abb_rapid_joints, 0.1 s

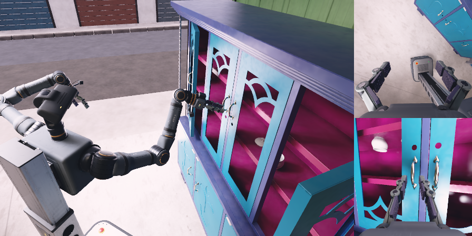R joints 60 19 88 -37 -92 28, 632 -511 1233, 46 -82 -34, 87 49 0, 30. L joints 22 104 120 115 -83 -152, 417 326 1109, 25 -20 -95, -7 -98 19, 106. Torso joints 649. Camera -333 -787 1835, 72 40 -56, 49 -87 0
T_ROB_R: MoveAbsJ [59.6,18.6,88.0,-36.6,-91.9,27.6], vmax, fine, tool0;
T_ROB_R: g_MoveTo 30.1;
T_ROB_L: MoveAbsJ [21.8,103.6,120.4,115.4,-83.2,-152.1], vmax, fine, tool0;
T_ROB_L: g_MoveTo 106.0;
Set_torso [649.2];

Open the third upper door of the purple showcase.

T_ROB_R: MoveAbsJ [59.7,20.4,85.4,-34.7,-89.8,28.9], vmax, fine, tool0;
T_ROB_L: MoveAbsJ [21.6,103.9,120.4,115.6,-82.9,-152.2], vmax, fine, tool0;
